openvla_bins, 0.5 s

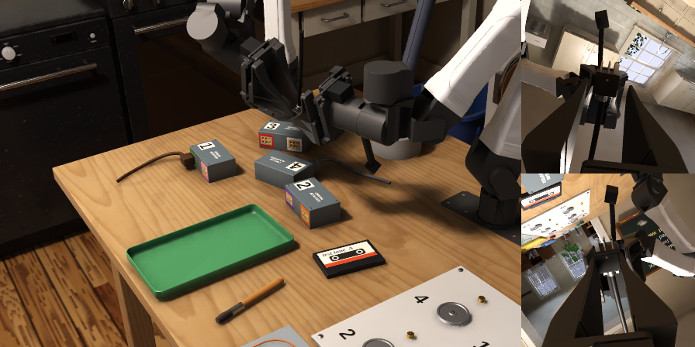R 59 -114 1235, 75 55 -38, 66 -62 42, 24. L 78 -100 1218, -69 -33 65, -67 61 -41, 42. Camera 682, -7 -87 -49

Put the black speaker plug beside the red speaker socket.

128 128 128 128 128 128 48 128 126 130 128 128 129 76
